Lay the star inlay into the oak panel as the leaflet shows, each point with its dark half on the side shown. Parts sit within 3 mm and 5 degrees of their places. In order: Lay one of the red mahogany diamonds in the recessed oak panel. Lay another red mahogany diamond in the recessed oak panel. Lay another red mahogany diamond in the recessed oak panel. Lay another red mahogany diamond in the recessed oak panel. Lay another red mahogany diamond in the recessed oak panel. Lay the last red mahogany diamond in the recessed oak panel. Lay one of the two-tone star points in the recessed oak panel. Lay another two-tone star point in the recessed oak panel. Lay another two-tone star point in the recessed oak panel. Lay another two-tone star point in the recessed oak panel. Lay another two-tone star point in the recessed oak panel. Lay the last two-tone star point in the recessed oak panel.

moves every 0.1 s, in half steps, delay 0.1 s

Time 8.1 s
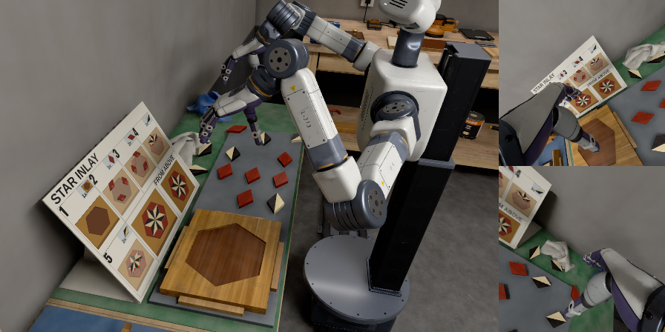C535 R500611521500600500402500518096t515488623i521606624m504606625r487607622l472604602e548581595 L497605427500600500598500482096t515512623i521394624m504394625r487393622l472396602e560621390

hold
R500496500 L500496500
R500488500e500488500 L500488500e500488500
R500476500e500476500 L500476500e503476499
R500464500e500464500 L500464500e503464499
R502454501e500456500 L502454501e495458502
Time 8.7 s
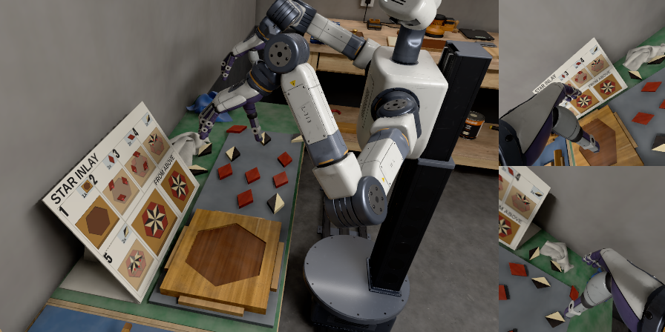C535 R500608521500600500402500518096t515488623i521606624m504606625r487607622l472604602e548578595 L497602427500600500598500482096t515512623i521394624m504394625r487393622l472396602e560618390

R500444500e501448498 L500444500e492452506
R500446500e501448498 L500446500e495450502
R500448500e501450498 L500448500e497450501
R500452500e500454500 L500452500e500452500
R500454500e500454500 L500452500e500454500
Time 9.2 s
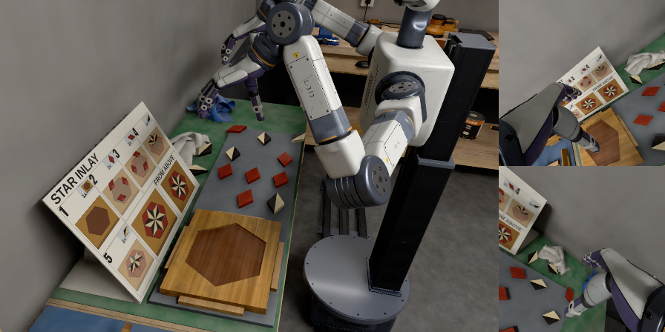C535 R500593521500600500402500518096t515488623i521606624m504606625r487607622l472604602e548564595 L497587427500600500598500482096t515512623i521394624m504394625r487393622l472396602e559604390

R500456500e500454500 L500454500e500454500
R500458500e500456500 L500458500e503456499
R500456500e500456500 L500458500e503456499
R500456500e500456500 L500458500e500456500
R500456500e500456500 L500456500e500456500
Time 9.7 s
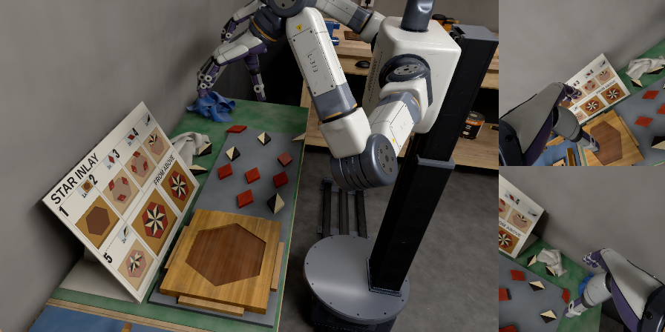C535 R500582521500600500402500518096t515488623i521606624m504606625r487607622l472604602e548553595 L497576427500600500598500482096t515512623i521394624m504394625r487393622l472396602e559593390

R500458500e500456500 L500456500e500456500
R500456500e500456500 L500456500e500456500
R500456500e500456500 L500458500e500456500
R500458500e500458500 L500458500e503458499
R500458500e500458500 L500458500e500458500
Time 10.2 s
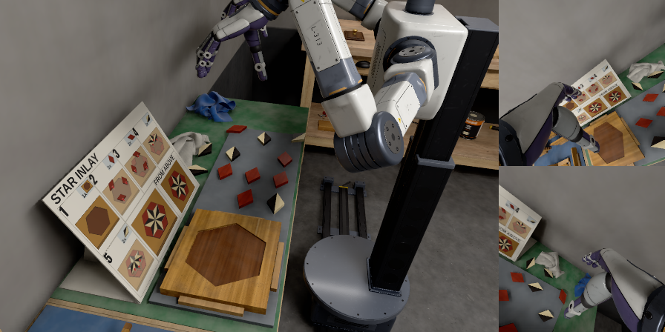C535 R500572521500600500402500518096t515488623i521606624m504606625r487607622l472604602e548544595 L497566427500600500598500482096t515512623i521394624m504394625r487393622l472396602e559584390

R500462500e499460502 L500462500e503458497
R500472500e497466503 L500472500e511464493
R500486500e497480503 L500484500e509478493
hold
hold
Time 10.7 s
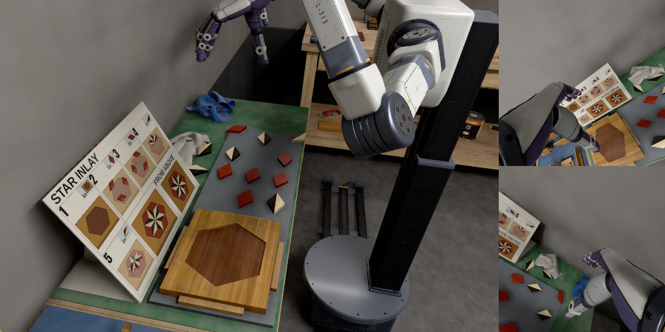C535 R500565521500600500402500518096t515488623i521606624m504606625r487607622l472604602e548535595 L497559427500600500598500482096t515512623i521394624m504394625r487393622l472396602e561574389

L498500499
hold
hold
hold
Li499500500m500508500r500503501
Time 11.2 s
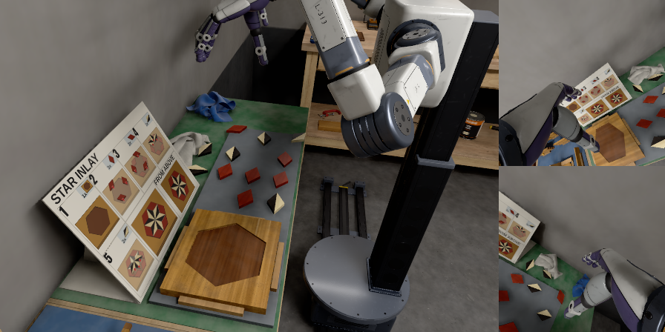C535 R500565521500600500402500518096t515488623i521606624m504606625r487607622l472604602e548535595 L497559427500600500598500482096t515512623i521394624m504394625r487393622l472396602e560575390

Li497500500m500530494r500525500l501510505
Li495500500m501553474r501555484l504540505
Li495500500m502551453r502559458l507562483
Lm502530457r502538446l506552457
Lr502512462l503524456
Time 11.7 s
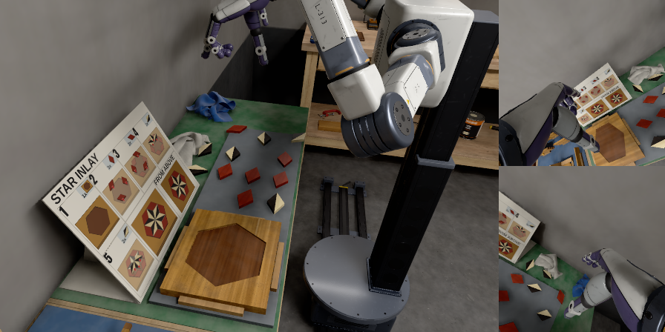C535 R500565521500600500402500518096t515488623i521606624m504606625r487607622l472604602e548535595 L497559427500600500598500482072t515512623i515395624m506455582r489459583l478459587e560575390

Ll500502473
Ll500500493
Lr500500499l501500498
Ll501500498
Ll500500498
Ll500500499
hold
Ll500499500
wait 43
L505518510500506500500t500489501i500516500e521496488
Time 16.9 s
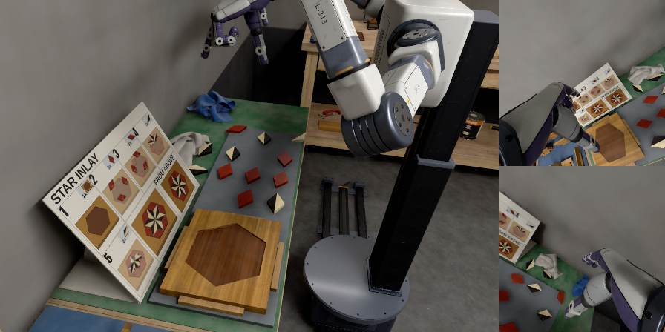C535 R500565521500600500402500518096t515488623i521606624m504606625r487607622l472604602e548535595 L497559427500600500598500482072t515512623i515395624m506457575r490460567l479461560e560575390

L512538521500510500500i500517498e545494475
L518560534500514500500t500487501i500515495e564492467
L520576541500516500500t500490496i501513483
L521590550502518501500t500488490i501510486
L523596557502518501500t501487483i500503492
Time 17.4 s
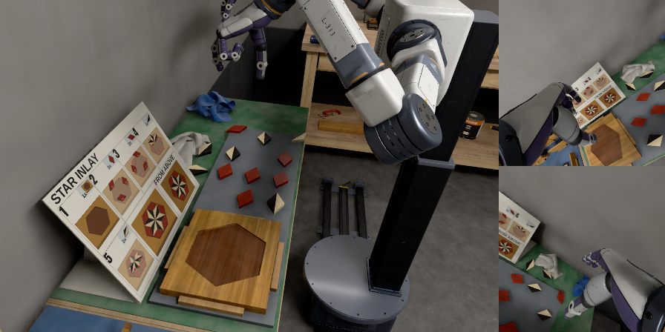C535 R500565521500600500402500518096t515488623i521606624m504606625r487607622l472604602e548535595 L500570433500600499596500473046t515497624i515417618m506457575r490460567l479461560e571573384

L524598559502518501500t501491489i500500499
L524598557502520501500t500494502i501507497m500500498r500500498l500500498
L527600556502520501500t499502502i500501498m500500499r500500499l501500500
L529600557502518501500t499501499i500501500
L531600557500518500500t500500493i500497501m500500501r500500501l500500501
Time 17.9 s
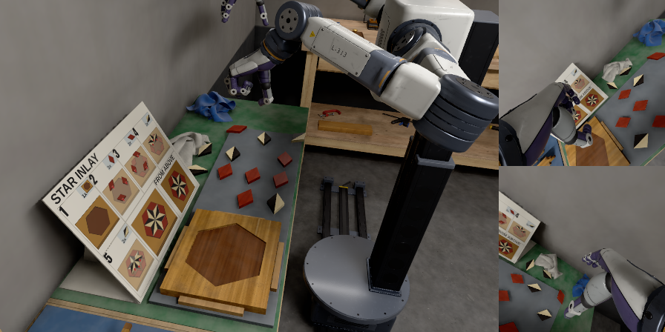C535 R500565521500600500402500518096t515488623i521606624m504606625r487607622l472604602e548535595 L506597448500600500590500456029t516485614i516424607m506457573r490460565l479461559e586561380

L531600556500518500500
L537600553502518501500
L539598552502518501500
L543596553500518500500
L543596551500518500500
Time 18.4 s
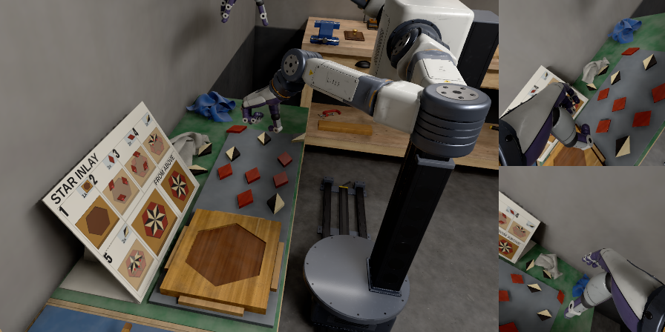C535 R500565521500600500402500518096t515488623i521606624m504606625r487607622l472604602e548535595 L514620461500600500583500444029t516484607i516423608m506457574r490460566l478461560e583567380

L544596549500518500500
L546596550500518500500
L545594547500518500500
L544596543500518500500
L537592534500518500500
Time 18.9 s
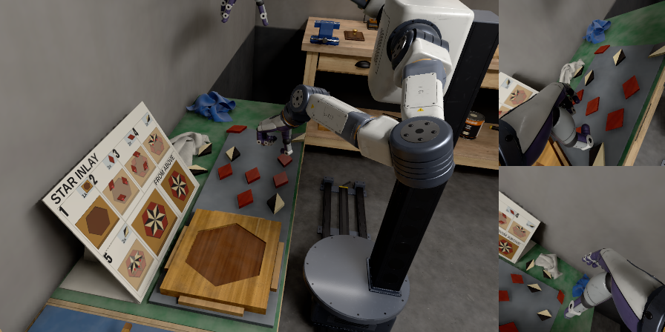C535 R500565521500600500402500518096t515488623i521606624m504606625r487607622l472604602e548535595 L526644473500600500573500432029t516484607i516423608m506457574r490460566l478461560e579585383

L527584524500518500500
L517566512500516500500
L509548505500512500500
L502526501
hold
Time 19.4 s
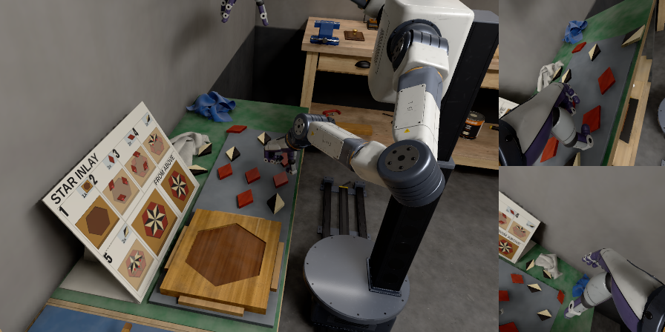C535 R500565521500600500402500518096t515488623i521606624m504606625r487607622l472604602e548535595 L532664479500600500562500422029t516484607i516423608m506457574r490460566l478461560e580597387

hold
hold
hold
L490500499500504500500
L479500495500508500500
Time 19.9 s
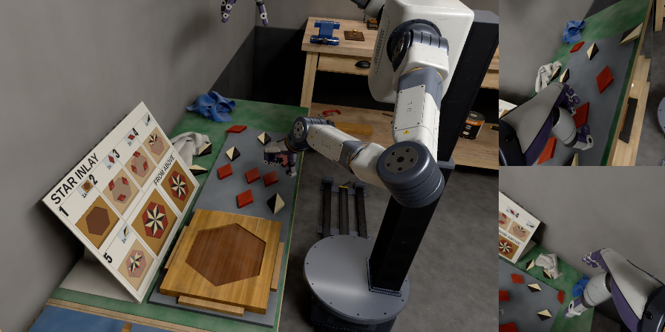C535 R500565521500600500402500518096t515488623i521606624m504606625r487607622l472604602e548535595 L532664479500600500562500422029t516484607i516423608m506457574r490460566l478461560e580597387

L474500495500510500500
L476500496500508500500
hold
L494500498502502501500
L500500500
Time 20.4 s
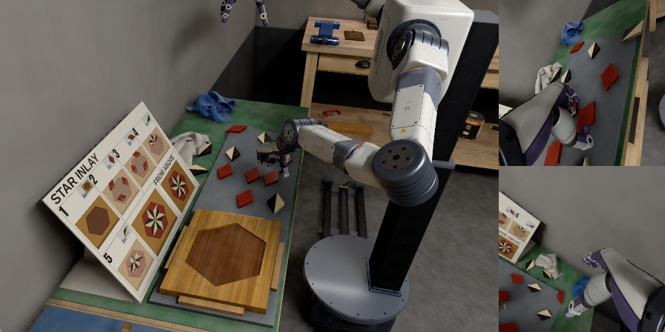C535 R500565521500600500402500518096t515488623i521606624m504606625r487607622l472604602e548535595 L527664478500600500557500418029t516484607i516423608m506457574r490460566l478461560e578597387

hold
hold
L500502500
L498506499
L496510499498498499500
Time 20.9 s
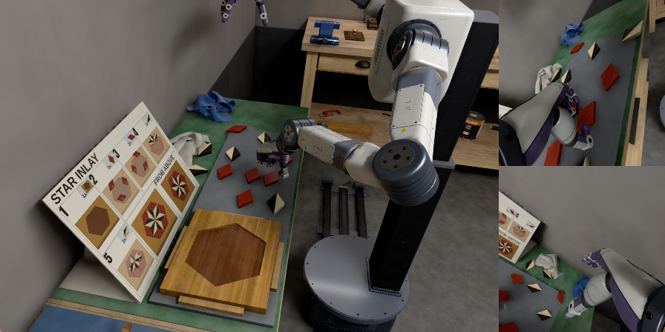C535 R500565521500600500402500518096t515488623i521606624m504606625r487607622l472604602e548535595 L527665478500600500557500418029t516484607i516423608m506457574r490460566l478461560e578597387

L496512501
L496512501500498500500
L496512499500498500500
L498512499
L497512501500498500500
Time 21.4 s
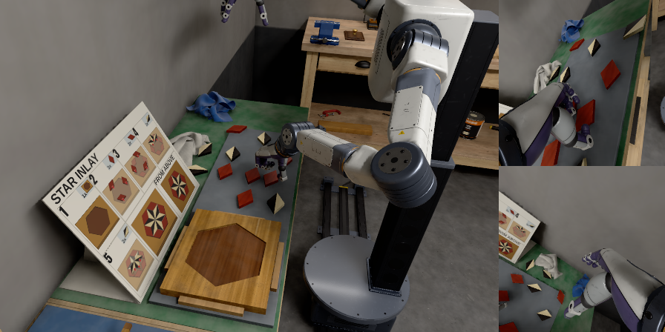C535 R500565521500600500402500518096t515488623i521606624m504606625r487607622l472604602e548535595 L526668478500600500558500419029t516484607i516423608m506457574r490460566l478461560e578599388

L496512501500498500500
L496512499500498500500
L498512499
L500512500
L500512500
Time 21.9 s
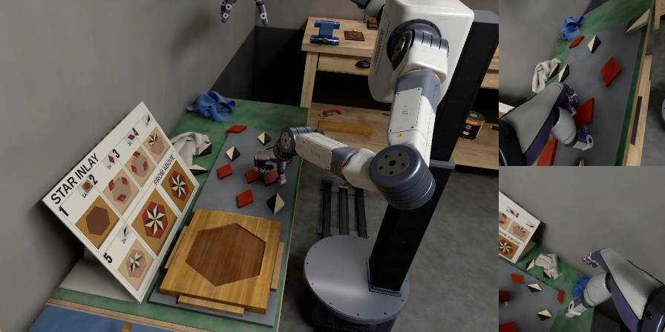C535 R500565521500600500402500518096t515488623i521606624m504606625r487607622l472604602e548535595 L525671478500600500559500419029t516484607i516423608m506457574r490460566l478461560e578601389

L500512500
L500512500
L500512500
L500514500
L500512500
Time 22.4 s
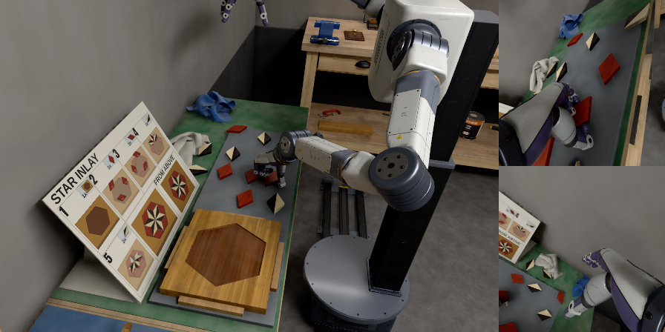C535 R500565521500600500402500518096t515488623i521606624m504606625r487607622l472604602e548535595 L525674478500600500559500419029t516484607i516423608m506457574r490460566l478461560e578602389

L500500500i499499500
hold
hold
L500500500
hold
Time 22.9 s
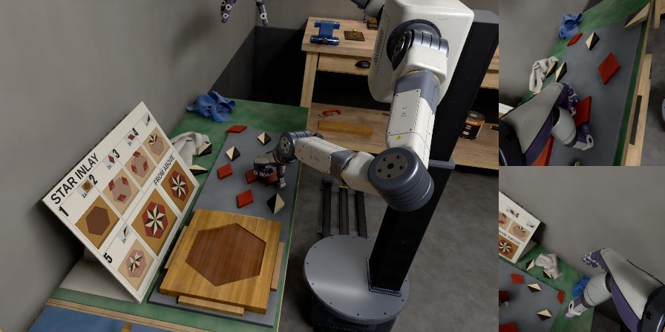C535 R500565521500600500402500518096t515488623i521606624m504606625r487607622l472604602e548535595 L525674478500600500559500419029t516484607i516422607m506457574r490460566l478461560e578603390

hold
L500496500t500500499
L500492500
hold
hold
Lt500501500
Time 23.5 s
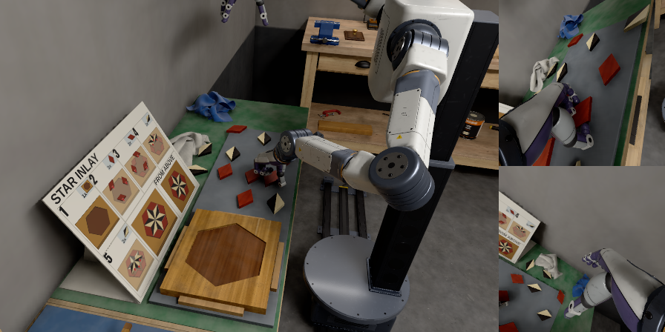C535 R500565521500600500402500518096t515488623i521606624m504606625r487607622l472604602e548535595 L525673478500600500559500419029t516483607i516422607m506457574r490460566l478461560e578602389

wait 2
Lt501495500i501505500
hold
Li500505500
Lt499500500i500502500
L500492500t499498499i500503499m500500499r500500499l500500499
L500480500i501504499m500500497r500500497l501500498
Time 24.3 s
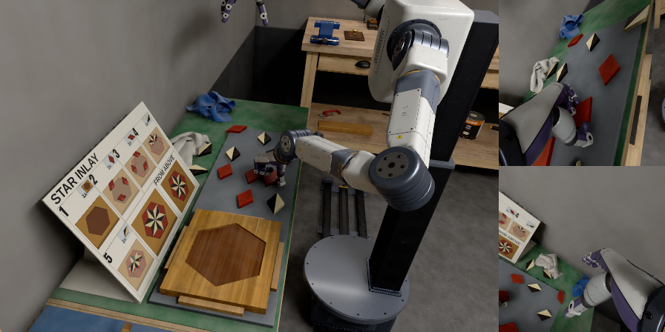C535 R500565521500600500402500518096t515488623i521606624m504606625r487607622l472604602e548535595 L525673478500600500559500419024t516481607i516426608m506457574r490460566l478461560e578602389

L499464491500502500500t501496499i501504499l501500497
L496446475501506498500i501505499m500500497r500500497
L491442452501508496500t501495499m500500497r500500497l500500498
L487454423501510496500t500493498i501507498m500500497l500500498
L483474403503510497500t500492498m500500497r500499498l500500498
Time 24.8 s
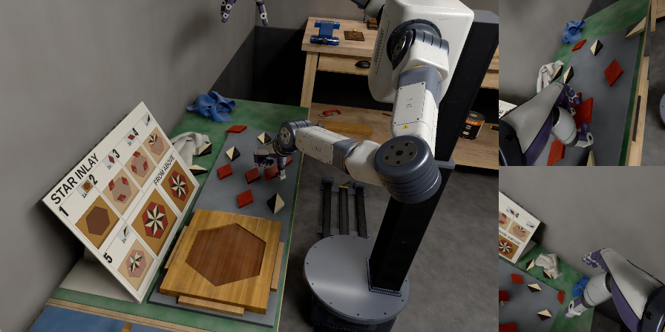C535 R500565521500600500402500518096t515488623i521606624m504606625r487607622l472604602e548535595 L524663473501600500556499417023t517480607i517427608m506456570r490460562l479461557e578592385

L480488393503508497500i501508497m500500497r500499498l500499498
L481496392503506497500
L481500390501508498500t500490498i501510497m500499498r499499498l500499498
L481500392501508498500
L481500392501508498500t500489497m500499498r500499498l500499498
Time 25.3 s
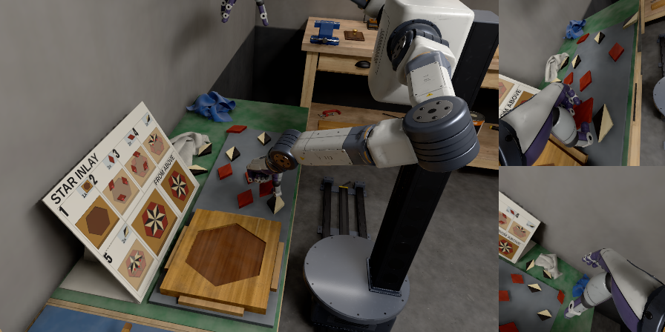C535 R500565521500600500402500518096t515488623i521606624m504606625r487607622l472604602e548535595 L520659447503600501550500414023t517480607i517427608m506456566r490459559l479460554e583571380

L480500393503510497500
L481500392503510497500i502511496m500500498r500499498l500499498
L481500392501510498500
L482500394501508498500
L482500394501508498500
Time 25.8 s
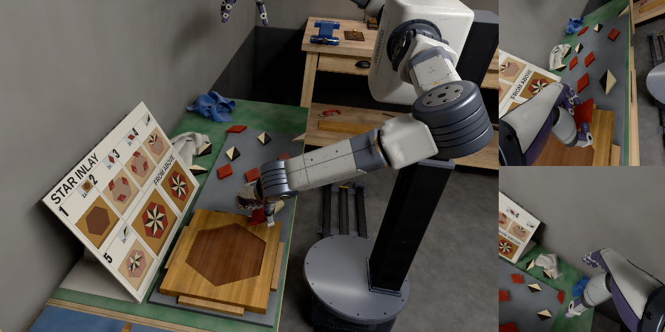C535 R500565521500600500402500518096t515488623i521606624m504606625r487607622l472604602e548535595 L515659420505600503544500410024t516480607i517428608m506455564r490457557l478458551e585565380

L483502392501508496500
L483506399501510496500
L484510407499510497500
L487516428499508497500
L491520452499506497500
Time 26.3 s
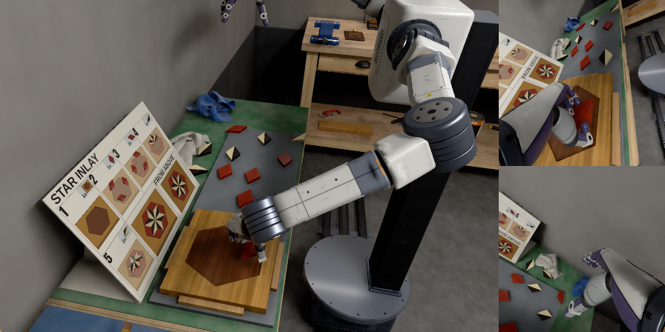C535 R500565521500600500402500518096t515488623i521606624m504606625r487607622l472604602e548535595 L511660394508600504536501407024t516480607i517428608m506455563r490457556l478458551e582574381

L497520478
L499510491
hold
L500500500
hold
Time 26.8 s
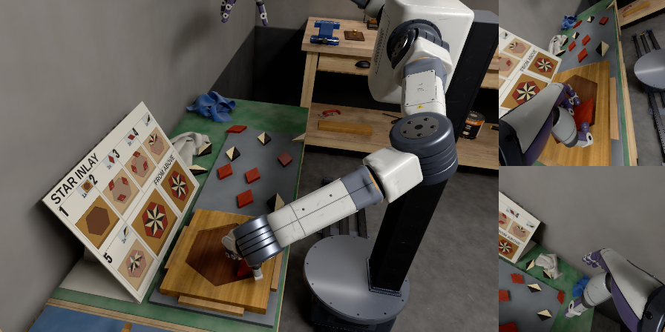C535 R500565521500600500402500518096t515488623i521606624m504606625r487607622l472604602e548535595 L510664387509600503534500406024t516480607i517428608m506455563r490457556l478458551e579580382

L500502500501500498500
L497512501503500492500
L497522503505500487500
L497522503504500489500
L500516500
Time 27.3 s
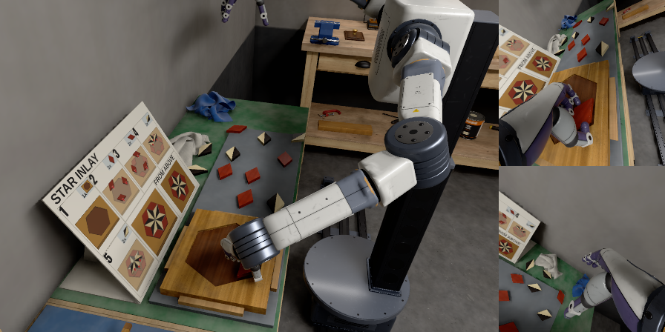C535 R500565521500600500402500518096t515488623i521606624m504606625r487607622l472604602e548535595 L510666388515599505534500406024t516480607i517428608m506455563r490457556l478458551e576586384

L505508498
L508502494
hold
hold
hold
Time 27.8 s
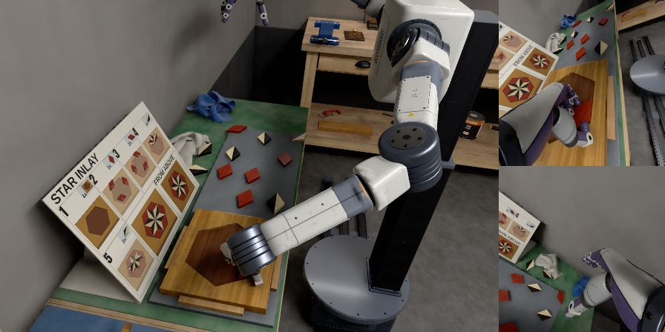C535 R500565521500600500402500518096t515488623i521606624m504606625r487607622l472604602e548535595 L511668387515599506534500406024t517480607i517427608m506455563r490457556l478458551e576587384

Lt500494498i501506498
Lt499500500i500501500
Lt500502500i500498500
Lt499505500i499496500
Li499495500
Lt500503500m500501504r500501504l500500502
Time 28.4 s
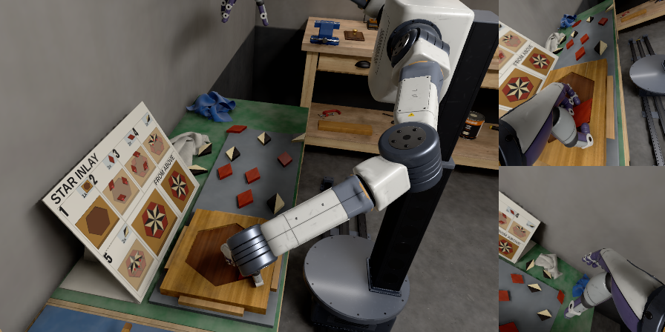C535 R500565521500600500402500518096t515488623i521606624m504606625r487607622l472604602e548535595 L511668387516599505534500406028t516483607i516425608m506455563r490457556l478458551e576586384

Lm500501507l501502505
Lt500499500m500501507r500503505l500501503
L500492500m500500506r500501505l501502505
L500478500500498500500m500500504r500501505
L499466515499496502500m500500503r500499503l501501504
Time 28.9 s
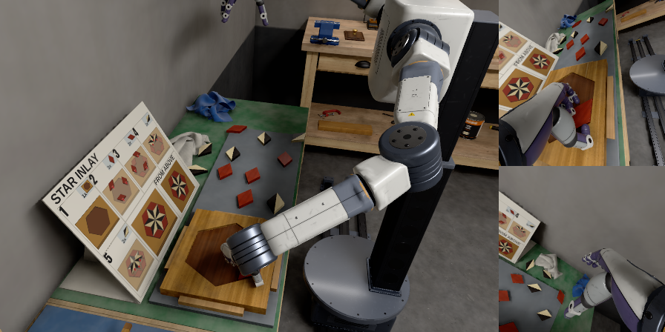C535 R500565521500600500402500518096t515488623i521606624m504606625r487607622l472604602e548535595 L511666387516599505534500406029t516484607i516422608m506457573r490460564l479461557e577585384

L497460544499492504500r500500502l500500502
L497464575498488506500
L494476602497486508500
L493490618497486508500
L493498623498486506500
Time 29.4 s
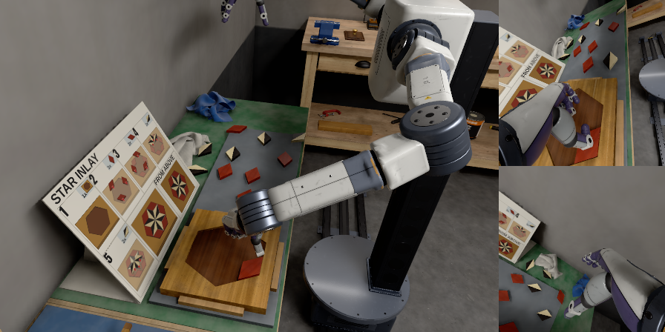C535 R500565521500600500402500518096t515488623i521606624m504606625r487607622l472604602e548535595 L509659406511599504543499410029t516484607i516422608m506457574r490460566l479461559e582573380

L492500620500488506500
L492500620499488508500
L491500622497486508500
L491502622495486507500
L492508614495486507500
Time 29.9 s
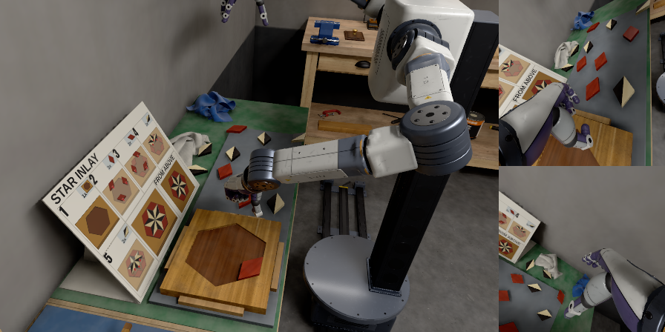C535 R500565521500600500402500518096t515488623i521606624m504606625r487607622l472604602e548535595 L507659433505600503552499415029t516484607i516422608m506457574r490460566l479461559e582574381

L493518599498486506500
L495528575498488506500e476540515
L497534545498490506500e483530511
L499528521
L502516505499496502500
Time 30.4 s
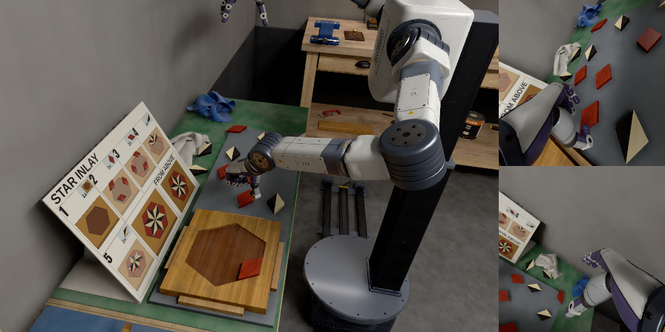C535 R500565521500600500402500518096t515488623i521606624m504606625r487607622l472604602e548535595 L506665453500600500560500420029t516484607i516422608m506457574r490460566l479461559e577585384

L500504500
hold
hold
L499518497500498500500
L499534497
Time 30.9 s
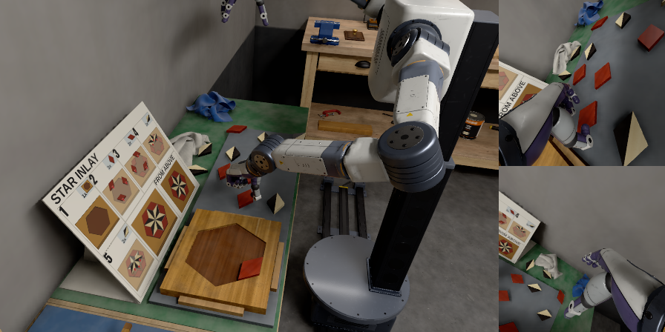C535 R500565521500600500402500518096t515488623i521606624m504606625r487607622l472604602e548535595 L506666453500600500561500421029t516484607i516422608m506457574r490460566l479461559e577586384

L501536498
L501526498500498500500
L500514500
hold
hold
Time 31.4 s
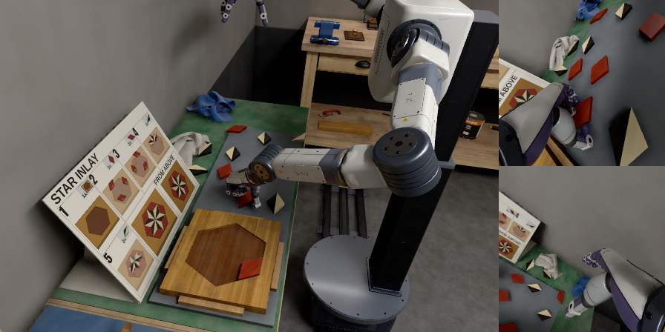C535 R500565521500600500402500518096t515488623i521606624m504606625r487607622l472604602e548535595 L506673453500600500563500422029t516484607i516422608m506457574r490460566l479461559e576590385

hold
Lt501494499i500504499
hold
Li501505499
Lt500501500i500501500
Lt500499499i501503499m500500499r500500499
Lt500498499i500503499m500500498r500500498l500500498
L500494500t500497499i500504499m500500497r500500497
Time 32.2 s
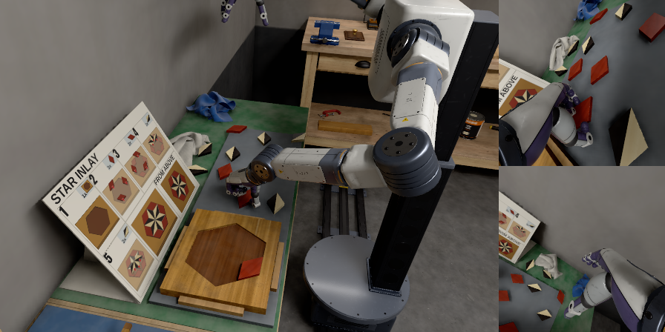C535 R500565521500600500402500518096t515488623i521606624m504606625r487607622l472604602e548535595 L506673453500600500563500422024t516480606i516426607m506457574r490460566l479461559e576590385

L500480500500498500500t500496499m500500497r500500497l501500497
L495460490501490498500t501495499i501505499m500500497r500500497
L487442472501480498500t501494499i501506499m500500497l501499498
L474440446503472497500i501507498m500500497r500499498l500499498
L463456419503470497500t500493498i501508498m500500497r500499498
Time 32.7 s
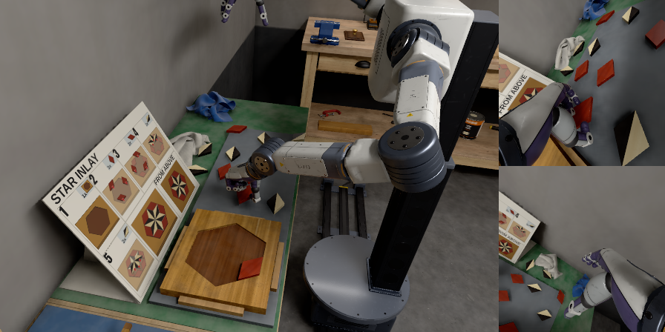C535 R500565521500600500402500518096t515488623i521606624m504606625r487607622l472604602e548535595 L505666451501600500568500427023t517480606i517427607m506457569r490460562l479460556e577585384

L453476399503470497500t500492498r500499498l500499498
L450492389503470497500t500491498i501509498m500499498r500499498
L448500389503470497500
L450500389503470499500t501489497i502510496m500499498r499499498l500500498
L448500389503470499500
